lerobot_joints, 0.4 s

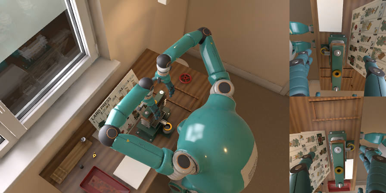R joints 120 73 -72 125 -67 91 80, 383 -150 299, -1 1 -100, -100 -1 1, 116, tips 0 -68 147, 12 65 148, -12 65 148. L joints 130 49 -77 113 -68 87 92, 382 16 299, 0 0 -100, 100 -1 0, 126, tips 0 75 146, 12 -74 147, -12 -74 147. Torso joints 409. Base. Camera -7 602 1511, 31 -45 -84, -84 -55 -1
{"right_j1.pos": 120.5, "right_j2.pos": 73.1, "right_j3.pos": -71.5, "right_j4.pos": 124.8, "right_j5.pos": -67.4, "right_j6.pos": 91.4, "right_j7.pos": 79.5, "right_grip.pos": 92, "right_thumb_x.pos": 0.0, "right_thumb_y.pos": -68.3, "right_thumb_z.pos": 147.3, "right_index_x.pos": 11.5, "right_index_y.pos": 64.9, "right_index_z.pos": 148.1, "right_middle_x.pos": -11.5, "right_middle_y.pos": 65.2, "right_middle_z.pos": 148.4, "left_j1.pos": 129.5, "left_j2.pos": 48.8, "left_j3.pos": -77.3, "left_j4.pos": 113.2, "left_j5.pos": -68.3, "left_j6.pos": 87.4, "left_j7.pos": 92.2, "left_grip.pos": 100, "left_thumb_x.pos": 0.0, "left_thumb_y.pos": 75.2, "left_thumb_z.pos": 145.6, "left_index_x.pos": 11.5, "left_index_y.pos": -73.7, "left_index_z.pos": 146.7, "left_middle_x.pos": -11.5, "left_middle_y.pos": -73.8, "left_middle_z.pos": 146.6, "t1.pos": 409.4, "forward.pos": 0.0, "left.pos": 0.0, "turn_left.pos": 0.0}

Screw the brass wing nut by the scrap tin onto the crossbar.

{"right_j1.pos": 120.5, "right_j2.pos": 73.3, "right_j3.pos": -71.4, "right_j4.pos": 124.7, "right_j5.pos": -67.2, "right_j6.pos": 91.7, "right_j7.pos": 79.0, "right_grip.pos": 100, "right_thumb_x.pos": 0.0, "right_thumb_y.pos": -70.5, "right_thumb_z.pos": 145.5, "right_index_x.pos": 11.5, "right_index_y.pos": 69.1, "right_index_z.pos": 146.7, "right_middle_x.pos": -11.5, "right_middle_y.pos": 69.5, "right_middle_z.pos": 146.5, "left_j1.pos": 129.6, "left_j2.pos": 49.0, "left_j3.pos": -77.2, "left_j4.pos": 113.2, "left_j5.pos": -68.1, "left_j6.pos": 87.6, "left_j7.pos": 92.0, "left_grip.pos": 100, "left_thumb_x.pos": 0.0, "left_thumb_y.pos": 71.1, "left_thumb_z.pos": 145.6, "left_index_x.pos": 11.5, "left_index_y.pos": -69.8, "left_index_z.pos": 146.6, "left_middle_x.pos": -11.5, "left_middle_y.pos": -69.8, "left_middle_z.pos": 146.5, "t1.pos": 409.4, "forward.pos": -0.1, "left.pos": 0.1, "turn_left.pos": 0.0}
